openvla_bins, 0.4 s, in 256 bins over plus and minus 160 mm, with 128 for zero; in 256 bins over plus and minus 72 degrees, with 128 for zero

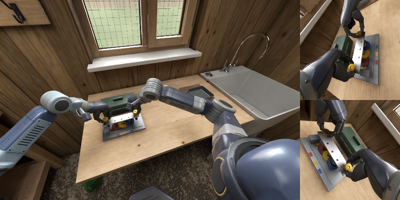R -81 65 597, 0 73 69, -73 -47 50, 19, tips 15 30 124, 24 64 126, 6 63 124, -9 40 61, -21 40 55. L -239 100 560, 0 73 69, -57 56 -60, 18, tips 13 -29 124, 24 -63 126, 5 -61 125, -10 -40 62, -21 -40 55. Base. Head -18 43. Camera 544, 0 -72 -69

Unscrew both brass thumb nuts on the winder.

128 128 128 128 78 81 9 129 130 127 128 128 128 128 127 127 128 129 126 127 128 126 128 127 128 128 77 80 8 129 128 127 128 128 128 128 128 128 128 127 126 127 127 126 128 128 128 128 128
